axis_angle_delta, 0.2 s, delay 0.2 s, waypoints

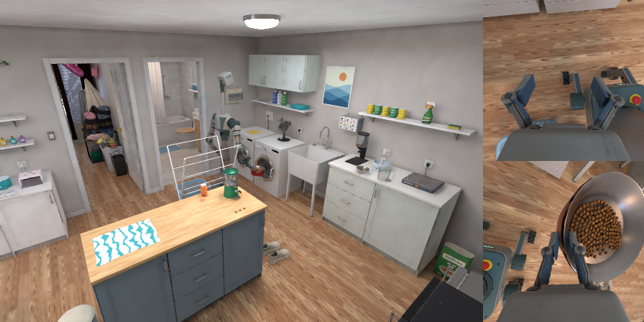R 286 -250 661, 53 -15 -84, 30 -89 35, 16. L 208 224 580, 58 -7 -81, -13 -99 -1, 96. Base. Camera -1747 -2796 2173, 54 74 -39, 81 -59 0

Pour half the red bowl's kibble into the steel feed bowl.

right position: 4.9 1.9 8.8; rotation: -0.25 0.66 -0.71 0.8; gripper: 0.0
left position: 0.0 0.0 0.0; rotation: 0.42 -0.11 -0.90 0.3
